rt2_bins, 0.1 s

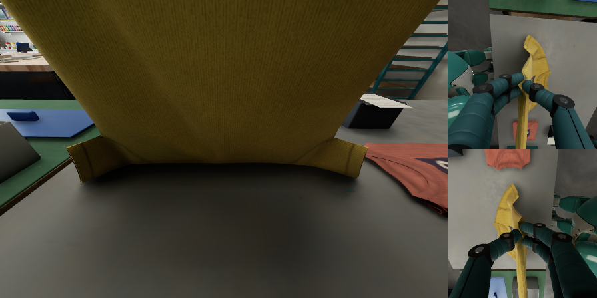R 333 -144 312, 3 0 -100, -100 1 -3, 0, tips 0 -9 145, 12 5 146, -12 4 145. L 336 153 315, 3 0 -100, 100 -1 3, 0, tips 0 7 145, 12 -6 146, -12 -7 146. Base. Head 0 35. Camera 192 0 198, 82 0 -57, 0 -100 0

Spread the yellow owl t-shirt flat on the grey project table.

0 127 128 138 128 124 128 255 128 128 128 128 128 128 128 128 128 128 128 138 128 123 128 255 128 128 128 128 128 128 128 128 128 128 128 128 128 128
